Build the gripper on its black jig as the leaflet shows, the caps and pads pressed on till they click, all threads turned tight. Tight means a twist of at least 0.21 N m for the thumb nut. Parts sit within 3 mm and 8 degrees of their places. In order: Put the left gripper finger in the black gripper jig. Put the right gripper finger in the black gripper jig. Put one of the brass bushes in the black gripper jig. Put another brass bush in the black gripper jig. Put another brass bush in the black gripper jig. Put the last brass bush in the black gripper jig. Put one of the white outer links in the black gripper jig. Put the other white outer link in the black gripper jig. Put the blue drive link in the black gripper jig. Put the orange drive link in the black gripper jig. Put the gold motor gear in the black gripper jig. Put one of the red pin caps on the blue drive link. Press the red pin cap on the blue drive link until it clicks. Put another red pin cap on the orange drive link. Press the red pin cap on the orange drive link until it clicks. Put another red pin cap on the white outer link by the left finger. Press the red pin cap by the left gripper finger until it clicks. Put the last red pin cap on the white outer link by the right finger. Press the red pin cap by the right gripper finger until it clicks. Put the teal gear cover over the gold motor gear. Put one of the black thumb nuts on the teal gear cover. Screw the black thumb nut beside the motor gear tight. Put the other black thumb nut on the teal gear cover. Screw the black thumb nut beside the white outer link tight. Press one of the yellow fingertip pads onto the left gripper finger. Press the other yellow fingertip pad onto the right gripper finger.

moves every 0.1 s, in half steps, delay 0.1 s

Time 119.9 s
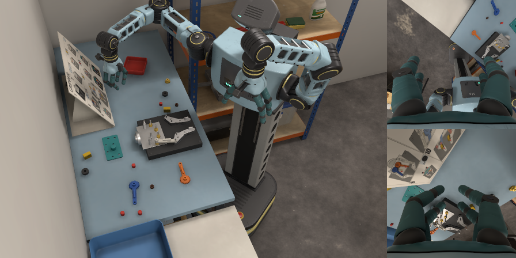C549 R419800577506600496558500582024t518480631i519520631m481520631r481480631e469746635 L545709454500600500419500558112t519566631i519434631m481434631r481566631e604692484

R419526646504534503500t500499500i500501500r500499500e519498514
R425532649504532503500
R434538653504532503500
R444546655502532503500
R454552656502532503500
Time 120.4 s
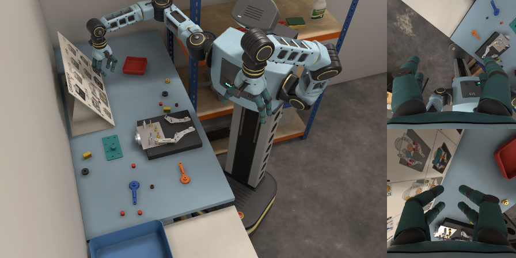C549 R404807606505600495574500567026t518479631i519521631m481521631r481479631e472745637 L545709454500600500419500558112t519566631i519434631m481434631r481566631e604692484

R467556658502532503500
R476560658504530503500
R486564656504528503500e495524498
R496566653504526503500
R503560638504524503500
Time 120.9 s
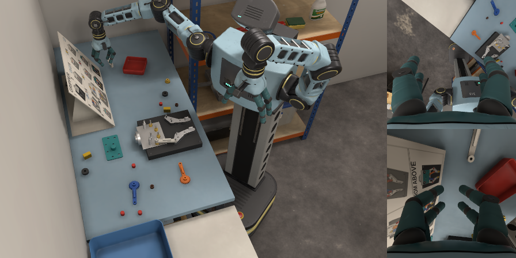C549 R398819636503600494586500550026t518479631i519521631m481521631r481479631e471748636 L545709454500600500419500558112t519566631i519434631m481434631r481566631e604692484

R509552619504520503500
R508538589504514503500
R506526561503510501500
R506514536503506501500
hold
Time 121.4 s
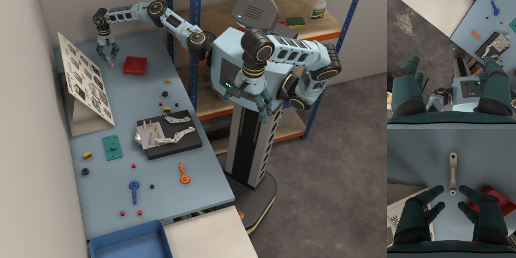C549 R399827653503600495591500541026t518479631i519521631m481521631r481479631e469752634 L545709454500600500419500558112t519566631i519434631m481434631r481566631e604692484

hold
hold
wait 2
R503502501
R503508501
R502520499
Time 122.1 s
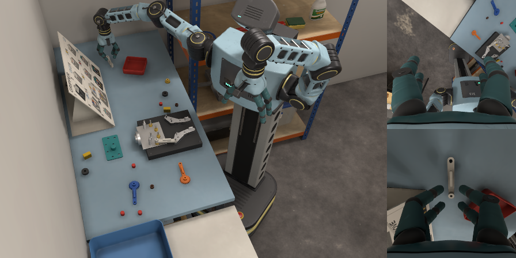C549 R399828654502600495591500541026t518479631i519521631m481521631r481479631e469753634 L545709454500600500419500558112t519566631i519434631m481434631r481566631e604692484

R503530501
R503536498
R503538498
R503532501
R503526501t500506500i500495500m500495500r500506500
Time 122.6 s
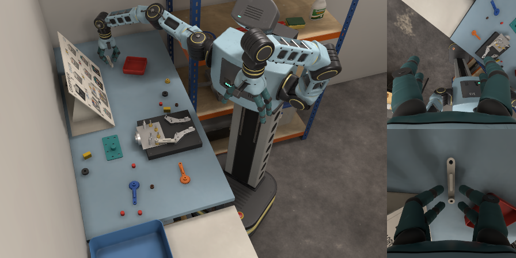C549 R399834654502600495591500541026t518479631i519521631m481521631r481479631e467755633 L545709454500600500419500558112t519566631i519434631m481434631r481566631e604692484

R503518501
R503512501t500506500i500495500m500495500r500506500
Rt500506500i500495500m500495500r500506500
Rt500506500i500495500m500495500r500506500
Rt500506500i500495500m500498500r500503500
